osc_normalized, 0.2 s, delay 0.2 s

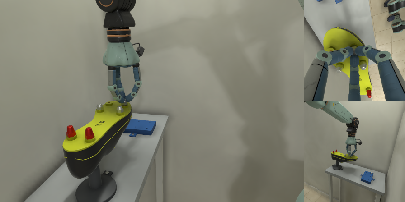R 469 -190 189, 0 -1 -100, -55 84 -1, 6, tips 0 -11 146, 10 5 146, -9 6 146. Base. Camera 349 329 368, 8 -94 -34, -100 -7 -3

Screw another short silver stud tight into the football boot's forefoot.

[0.000, 0.000, 0.000, -0.004, 0.003, -0.718, 1.00, 0.000, 0.000, 0.000, 0.000, 0.000, 0.000, 0.000, 0.000, 0.000, 0.000, 0.000, 0.000]
